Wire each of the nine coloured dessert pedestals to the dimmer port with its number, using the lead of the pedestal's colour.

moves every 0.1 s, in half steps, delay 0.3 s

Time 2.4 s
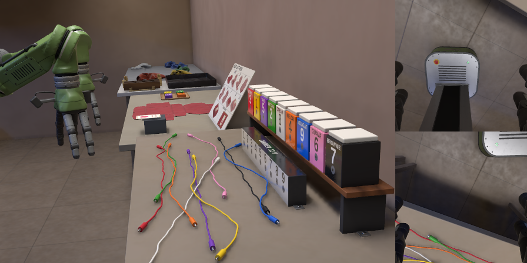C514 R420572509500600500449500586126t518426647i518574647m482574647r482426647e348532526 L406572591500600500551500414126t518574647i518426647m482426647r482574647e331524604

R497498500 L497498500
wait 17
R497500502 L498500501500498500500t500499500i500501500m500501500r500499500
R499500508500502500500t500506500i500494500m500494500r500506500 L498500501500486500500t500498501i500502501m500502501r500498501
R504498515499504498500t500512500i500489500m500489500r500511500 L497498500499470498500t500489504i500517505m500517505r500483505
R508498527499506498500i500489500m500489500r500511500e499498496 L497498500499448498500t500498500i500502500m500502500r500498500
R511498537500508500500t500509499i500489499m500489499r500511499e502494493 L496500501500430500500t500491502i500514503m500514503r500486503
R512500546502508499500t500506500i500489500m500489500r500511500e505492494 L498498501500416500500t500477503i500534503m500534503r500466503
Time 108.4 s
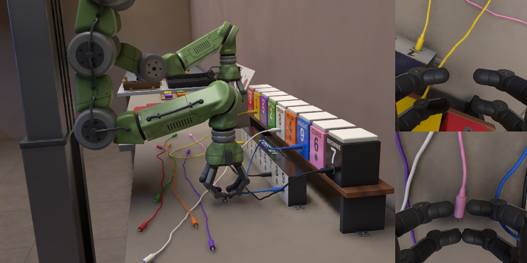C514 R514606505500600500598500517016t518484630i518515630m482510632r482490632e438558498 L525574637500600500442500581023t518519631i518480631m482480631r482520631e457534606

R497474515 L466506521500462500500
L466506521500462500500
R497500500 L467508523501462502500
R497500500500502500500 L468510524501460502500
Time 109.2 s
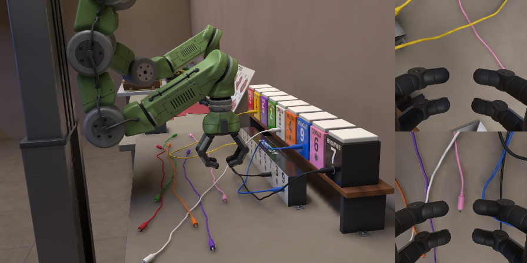C514 R512591511500600500599500511024t518480630i518520631m482519631r482480631e442557497 L511577646500600500406500535023t518519631i518480631m482480631r482520631e449538605

L474518525500462500500
L474520525500462500500
L475520527500462500500
L477520525501460502500
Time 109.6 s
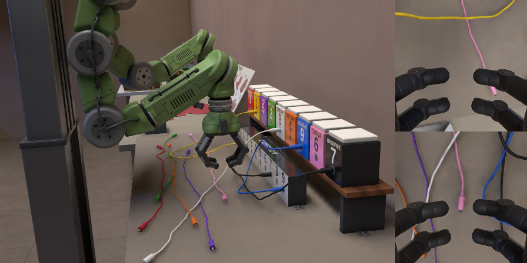C514 R512591511500600500599500511024t518480630i518520631m482519631r482480631e442557497 L505581652500600500400500507023t518519631i518480631m482480631r482520631e448541605

L478522524501460502500
L479522526500462500500
L478522527502462499500
L478522524502464499500
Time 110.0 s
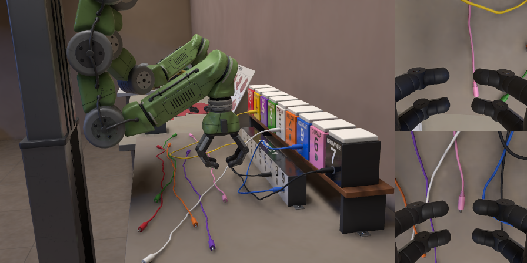C514 R512591511500600500599500511024t518480630i518520631m482519631r482480631e442557497 L500586658500600500403500477023t518519631i518480631m482480631r482520631e447544606

L483516518500472500500
L488512511500480500500
L493506508
L496500501500496500500
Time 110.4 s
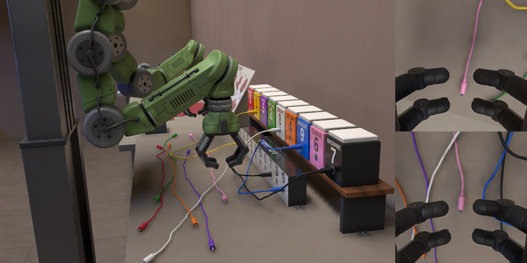C514 R512591511500600500599500511024t518480630i518520631m482519631r482480631e442557497 L496591663500600500412500452023t518519631i518480631m482480631r482520631e447547607

hold
hold
R498516501500502500500 L494516505502508499500
R500538503500506500500 L488536511502516499500
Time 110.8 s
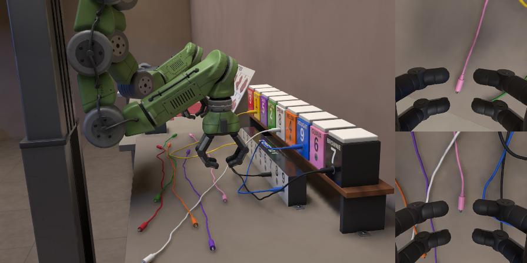C514 R512591511500600500599500511024t518480630i518520631m482519631r482480631e442557497 L495592665500600500416500446023t518519631i518480631m482480631r482520631e447548607

R502558503500510500500 L485556517500524500500
R502572506500514500500 L483570518501530502500
R502572506502512499500 L487572513501526502500
R500564503500508497500t501503501i500497500m500497500r500503500 L492564506502518499500t500497500i500503500m500503500r500497500
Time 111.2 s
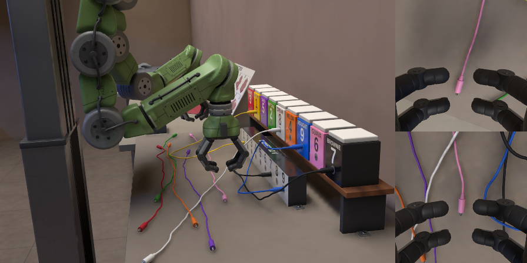C514 R513597512499600500600501508024t518480630i518520631m482519631r482480631e441558497 L493597666501600500412500452023t518519631i518480631m482480631r482520631e446550607

R497544500500504497500t501505501i500495500m500494500r500505500 L496546501t500495500i500505500m500505500r500495500
R496526498i500495500r500505500 L496526498502502499500i500505500r500495500
R498512497t500504500i500495500m500494500r500505500 L498510497t500496500i500505500m500505500r500495500
Rt500503500i500495500m500494500r500505500 L499502498t500497500i500505500m500505500r500495500
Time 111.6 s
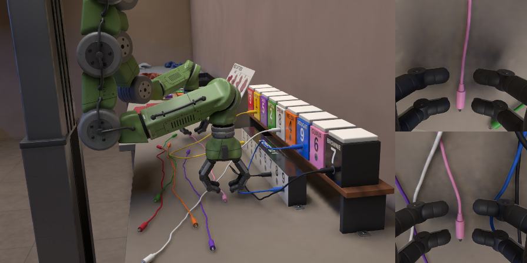C514 R513612513499600500600501501021t518482631i518519631m482518631r482481631e439558496 L491612669500600500405500468021t518518631i518481631m482482631r482519631e445552607

Rt500503500i500495500m500494500r500505500 Li500505500m500505500r500495500
Rt500503500i500495500m500499500r500501500 Lt500497500i500505500m500505500r500495500
Rt500504500i500495500m500500499r500500499 Lt500497500i500505500m500499500r500500499
Rt500504500i500495500 Lt500496500i500505500
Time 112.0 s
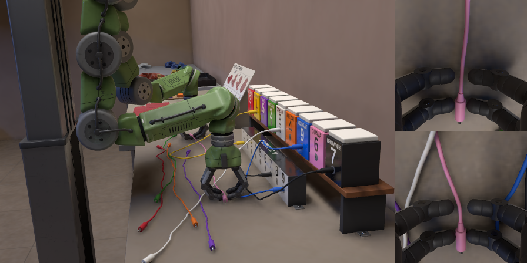C514 R513614513500600500600500501010t519487631i518513631m482512631r482487631e438558496 L491614669500600500405500468010t518513631i518487631m482487631r482513631e445553607

Rt500504500i500495500 Lt500496500i500505500m500499499r500501499
Rt500504500i500495500 Lt500496500i500505500
Rt500505499i500494499 Lt500496500i500506500
Ri500496499 Lt500495499
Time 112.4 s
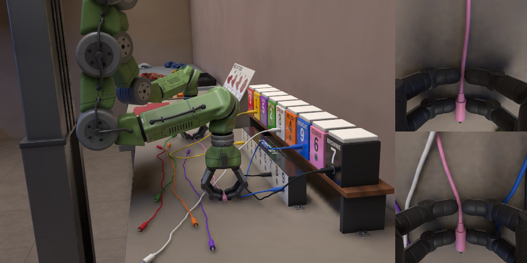C514 R513614513500600500600500501001t519491631i518508631m482512631r482486631e438558496 L491614669500600501405500468001t518509631i518492631m482487631r482513630e445553606

Rt500508494i500487491m500488493r500513493 Lt500492494i500513492m500512494r500488494
Rt500516487i500476481m500477484r500524484 Lt500484488i500523481m500523485r500477485
Rt500521481i500469470m500470475r500530475 Lt500479481i500531470m500530476r500470476
Ri500469472m500471477r500529477 Lt500480483i500530472m500529477r500472478
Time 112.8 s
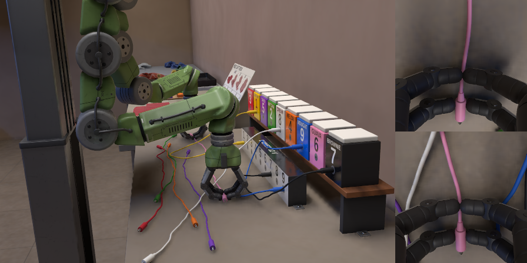C514 R513614513500600500600500501000t519492632i518507632m482512631r482486631e438558496 L491614669500600500405501468000t518508632i518494632m482487631r482513630e445552607

Li500530473m500528478
R497498500t499520483i500470473m500472478 Li500529474
hold
hold
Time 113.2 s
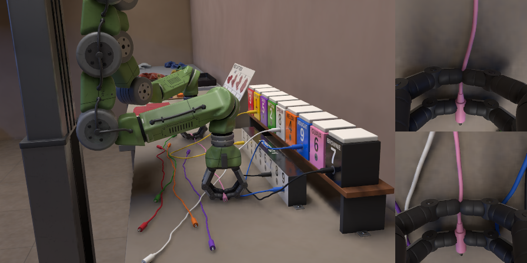C514 R513614513500600500600500501000t519493631i518506631m482509629r482488629e438558496 L491614669500600500405500468000t518506630i518495630m482490629r482510629e445553606

hold
hold
hold
R498490501 L498486497
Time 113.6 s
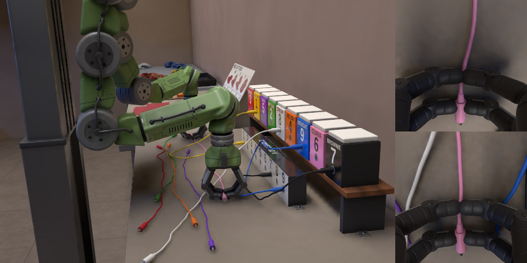C514 R513614513500600500600500501000t519493630i518505630m482509629r482488629e438558496 L491614669500600500405500468000t518506630i518495630m482490629r482510629e445553606

R500478503 L500470493500502500500
R500468503500492500500 L504444482500514500500
R498464504500480500500 L510424470500524500500
R501460504500472500500 L518418448500530500500
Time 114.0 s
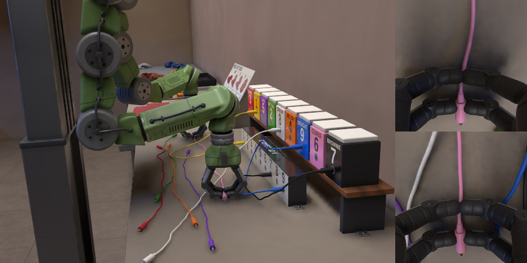C514 R513612513500600500600500501000t519493631i518505631m482509629r482488629e438558496 L491611668500600500405500468000t518506630i518495630m482490629r482510629e445552606

R506460501500468500500 L524426429500534500500
R509458498500468500500 L527436417500536500500
R512460496500468500500 L530444411498536501500
R515462493500466500500 L531454406498536501500
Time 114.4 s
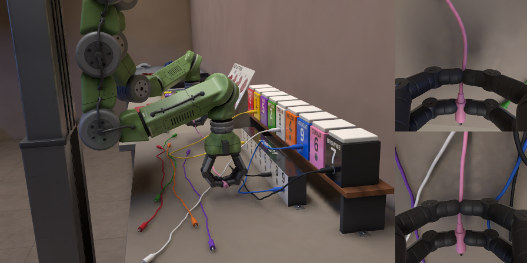C514 R514603514501600500598499519000t519493630i518505631m482509629r482488629e441558496 L495596658501600501401501489000t518506630i518495630m482490629r482510629e443549602

R518464491498466501500 L528464401498534501500
R520466490498466501500 L524474396498534501500
R522468489500466500500 L523482395499536498500
R523470487500466500500 L519490393499536498500
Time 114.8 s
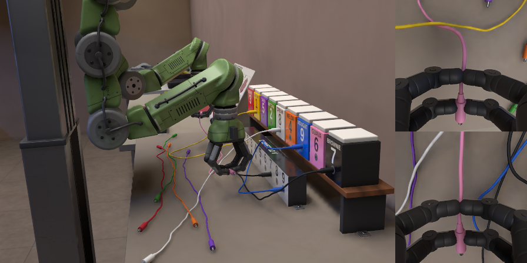C514 R517595513500600500590500543000t519493630i518505631m482509629r482488629e446558498 L502585638500600501401500515000t518506630i518495630m482490629r482510629e440545598

R523472485500466500500e514488502 L516496392498536501500e483486498
R524472482500466500500 L516498392498536501500
R528474481500468500500 L515502391497534500500
R529478478499468498500 L516504389499534498500
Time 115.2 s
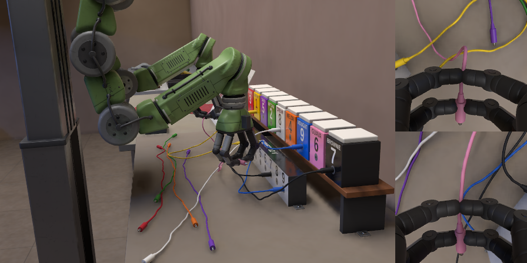C514 R522589510501600500577500564000t519493631i518505631m482509629r482488629e452555499 L507583616500600502408499540000t518506630i518495630m482490629r482510629e436544596

R527480477499466498500 L515504391499536498500
R528484474500466500500 L515502391497536500500
R527486472499466498500 L515502391497534500500
R527490469499466498500 L515502391497536500500
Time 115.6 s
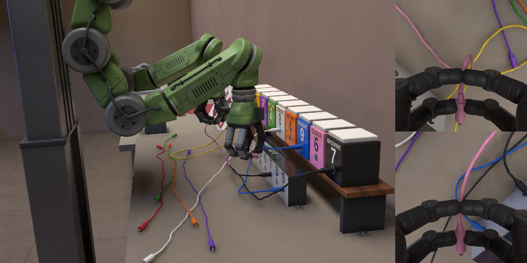C514 R529584506501600500559500581000t519493631i518505631m482509629r482488629e457550500 L510584593501600502422499562000t518506630i518495630m482490629r482510629e437544597

R527494469499468498500 L515502391497536500500
R525496471499468498500 L515502391497534500500
R526496468499468498500 L515504391497534500500
R527498469500466500500 L519510393499536498500
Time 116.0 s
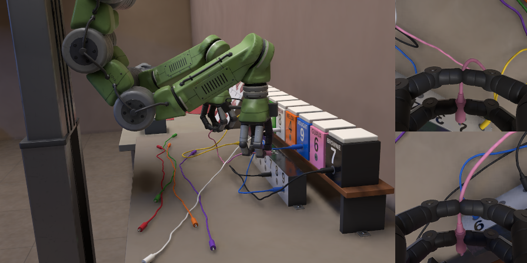C514 R535582500501600500537500593000t519493631i518505631m482509629r482488629e463548499 L514584570501600502440499580000t518506630i518495630m482490629r482510629e445544594

R528498471500466500500 L524522399499536498500
R527500472499468498500 L531546421497534500500
R529500475500468497500 L537568446497534500500
R528500481499470498500 L539578478499532498500
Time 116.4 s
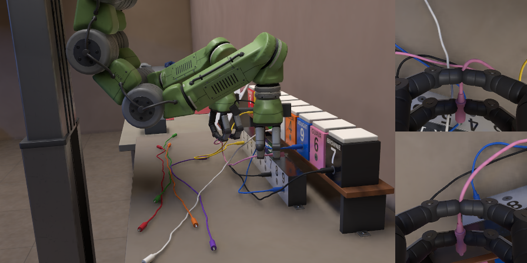C514 R542582493501600500513500599000t519493631i518505631m482509629r482488629e469546498 L519587547501600502463499593000t518506630i518495630m482490629r482510629e455545586

R526500485499476498500 L536578500499528498500
R524502492499486498500 L525560513497518500500
R522502496 L514538512496508498500
R512500499 L506518508
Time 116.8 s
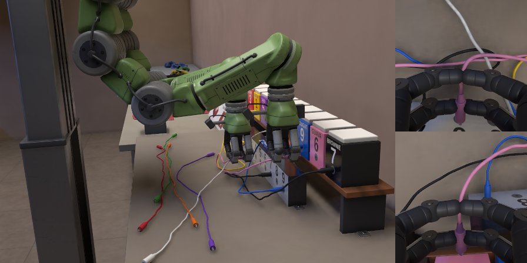C514 R548583488501600500491500600000t519493631i518505631m482509629r482488629e474545496 L527603541501600502485498599000t518506630i518495630m482490629r482510629e462547581

hold
L498500501
hold
hold
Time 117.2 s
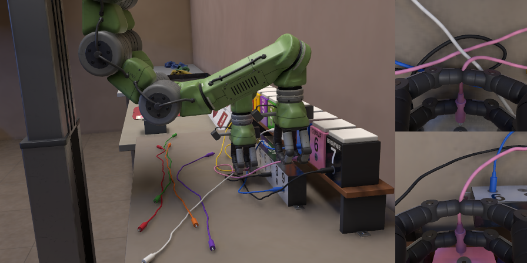C514 R552583487502600500489500599000t519493631i518505631m482509629r482488629e477544496 L530608542501600500489500599000t518506630i518495630m482490629r482510629e462548582

hold
R500498503 L500500503
R498498504 L498500504
R498498504
hold
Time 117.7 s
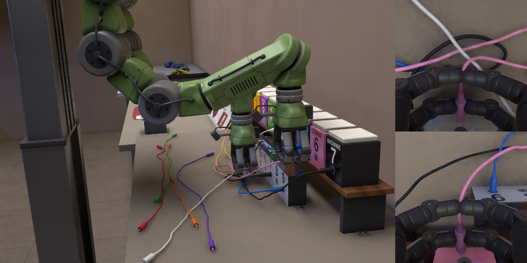C514 R552583487502600500489500599000t519493631i518505631m482509629r482488629e477544496 L530608542502600500489500599000t518506630i518495630m482490629r482510629e462548582

hold
R504498502501500502500 L504498502
R511498504 L510500503501500502500
R515500506500502503500 L512500503
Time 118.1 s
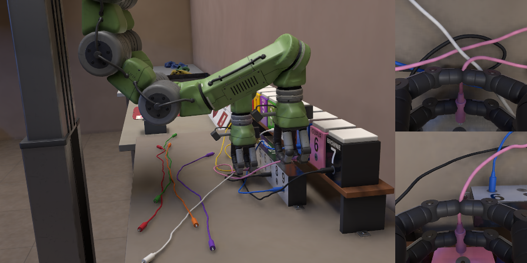C514 R552583488502600500489500599000t519493631i518505631m482509629r482488629e477544496 L529608542502600500488500599000t518506630i518495630m482490629r482510629e462548582

R515500506 L514500505
R512498503 L514498505498502501500
R510498503 L511498502
R508496504 L508498501500500500500
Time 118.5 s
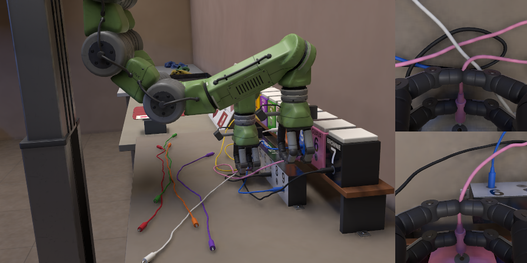C514 R555584489500600500490500599000t519493631i518505631m482509629r482488629e481543496 L532608543501600501488499599000t518506630i518495630m482490629r482510629e465547581

R508494504 L510496503
R512494503 L512496503
R515494503 L515498503
R517494502 L518498504
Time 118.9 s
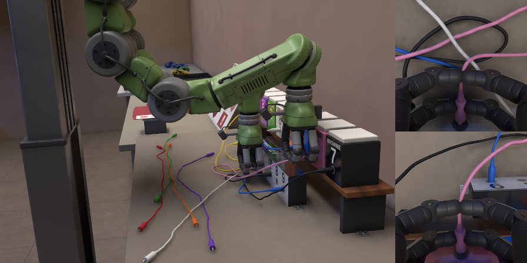C514 R556584489500600500490500599000t519493631i518505631m482509629r482488629e483543496 L534608543500600500489500599000t518506630i518495630m482490629r482510629e467546580

R518496504 L521496504
R520496503 L521498504
R521494504 L521498504
hold
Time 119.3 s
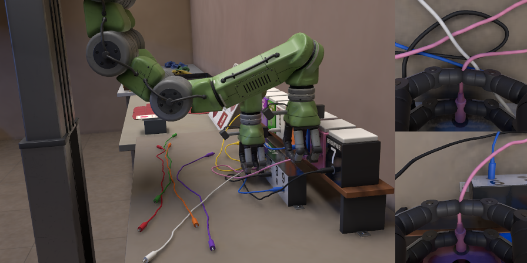C514 R558584489500600500490500599000t519493631i518505631m482509629r482489629e485542496 L536608543500600501489499599000t518506630i518495630m482490629r482510629e469546580

hold
R508494501 L507500502
R497496500 L496500501
R496496501 L496500501
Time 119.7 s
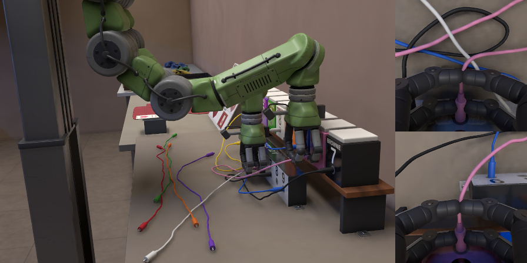C514 R558584489500600500490500600000t519493631i518505631m482509629r482489629e486542496 L536608543500600501489499599000t518506630i518495630m482490629r482510629e469545580

hold
L497498502
hold
Ri500471474 Lt501481485i500529475m500527479r500473479
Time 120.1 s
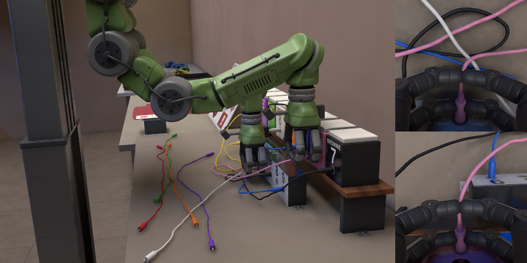C514 R558584489500600500490500599000t519493631i518505631m482509629r482489629e484543496 L536608543500600500489500599000t518506630i518495630m482490629r482510629e468546580

R504496502500500500500t500513488i500479482m500480485r500521485 L502500503t501488490i500520483m500520486r500480486
R507496502t500499496i500498494m500496496r500506496 L504500502t500502498i500502495m500505497r500496497
Rt500489500i500512500m500509501r500494501 L504498502t500512500i500487500m500493501r500508501
Rt499487501i500515500m500511501r500492501 Lt500513501i500484501m500490502r500510502
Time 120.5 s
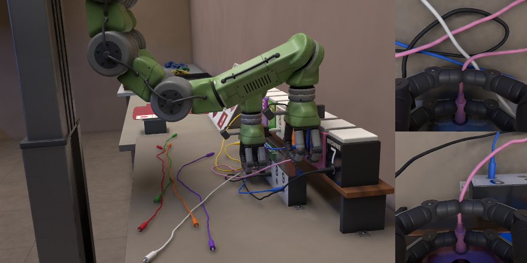C514 R558583489500600500490500599000t519493631i518505631m482509629r482489629e484542496 L536608543500600500489500599000t519506630i518495630m482490629r482510629e468546580

R504496502t499487502i500516501m500511501r500491501 Lt500513502i500483502m500490502r500510502
R497494502t500495501i500508501m500506501r500494501 L497496502t500505501i500492501m500494501r500508502
R491482502i500502500m500501500r500498500 L491484502t500501500i500498500m500499500r500504501
R486470498t500502500m500499500 L486470501t500498500r500501500
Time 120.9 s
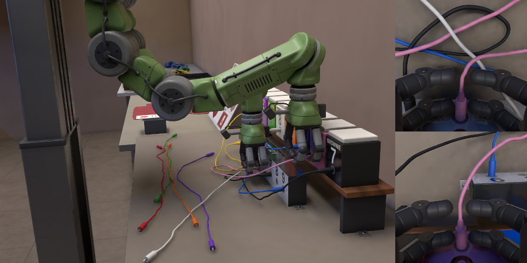C514 R559583489500600500490500599021t518481631i518518630m482519630r482482630e485542496 L537608543500600501489500599021t519519630i518482630m482482630r482519630e469546580

R477466487500506500500r500501500e489478496 L477456500500494500500r500498500e498500501
R469470476500514500500 L468450501500486500500i500501500
R466478465500524500500 L461450502500474500500
R466486463500532500500 L455456504500466500500
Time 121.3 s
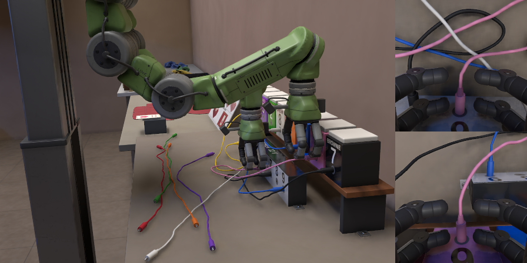C514 R557578488500600500491500600024t518480631i518520630m482520630r482480630e484540496 L534602543500600500487500599024t518520631i518480630m482480631r482522631e467546581

R467492460498536501500 L453458508500464500500
R467496460498538501500 L454462512501464502500
R468500459500538500500 L459466526500462503500
R470502460500538500500 L466472541500462503500
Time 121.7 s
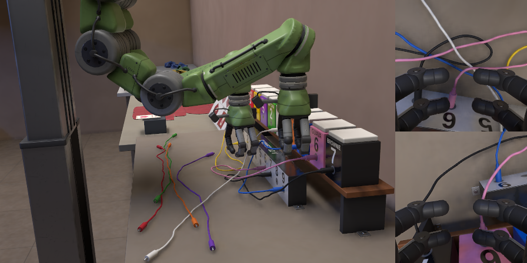C514 R550575480500600500513500599023t518481631i518520630m482520630r482480631e479539494 L525592544501600500466500594023t518519631i518480630m482480631r482520631e460547583

R471504459498536501500 L476480554500464500500
R474508457498536501500 L485488559500464500500
R477512457500538500500 L492494562501462502500
R482514456500538500500 L497498562501462502500
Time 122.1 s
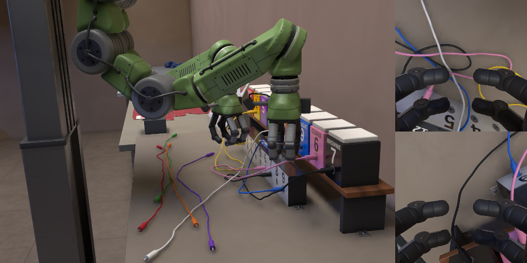C514 R544576470500600500540500591023t518481631i518520630m482520630r482480631e475540492 L518586551501600500441501581023t518519631i518480630m482480631r482520631e454547588

R483518455498536501500 L500500563501464502500
R485522454498536501500 L500500563501464502500
R487522457500538500500 L500500563502464499500
R490524457500538500500 L500502563502462499500
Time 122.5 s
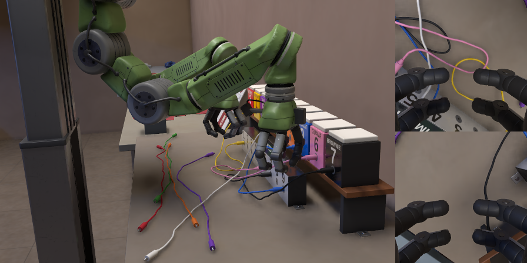C514 R540579460500600500564500577023t518481631i518520630m482520630r482480631e474543489 L517585564500600500421500562023t518519631i518480630m482480631r482520631e450548592

R493526458500538500500 L500502563500462500500
R493528458497536500500 L503500563500464500500
R494526459497536500500 L502500562503464500500
R496526462499534498500 L501502557503466500500
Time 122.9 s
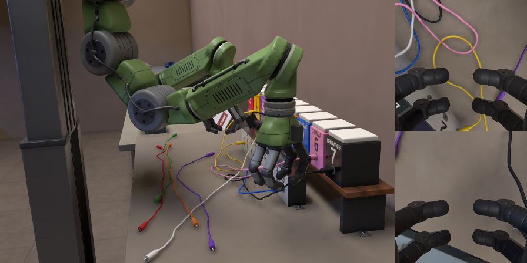C514 R538585451500600501583500555023t518481631i518520630m482520630r482480631e475547486 L518586578500600499407500537023t518519631i518480630m482480631r482520631e447549595

R497520470500528500500 L501500547502474499500
R495512481500520500500 L500500533500482500500
R497504490 L498500517500490500500
R497502500
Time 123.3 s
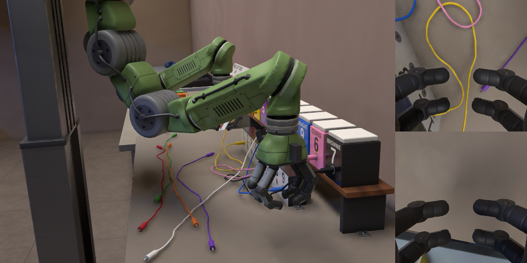C514 R538591443500600501594500534023t518481631i518520630m482520630r482480631e476548483 L518586590500600500401500514023t518519631i518480630m482480631r482520631e446549596

hold
hold
B499500500
B492505499
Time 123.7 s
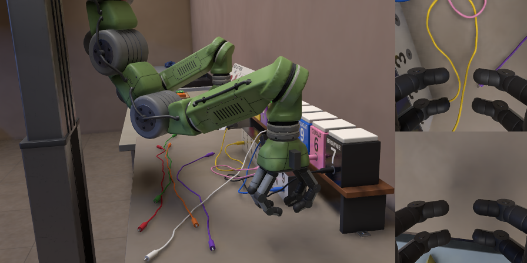C514 R538592441500600501596500530023t518481631i518520630m482520630r482480631e476549482 L518586592500600500400500510023t518519631i518480630m482480631r482520631e446549596

L498498501 B480513498
B468521496
B459527495
B454530495
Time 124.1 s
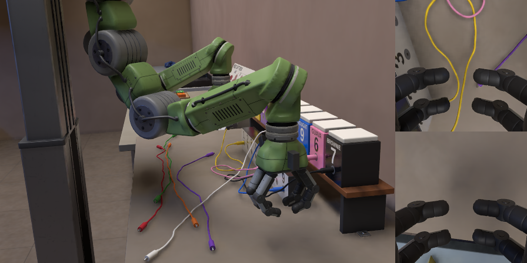C514 R535593442499600501596501529023t518481631i518520630m482520630r482480631e472549484 L516587592499600500401499510023t518519631i518480630m482480631r482520631e442549598

B455530496
B460526496
B471519497
B485510498
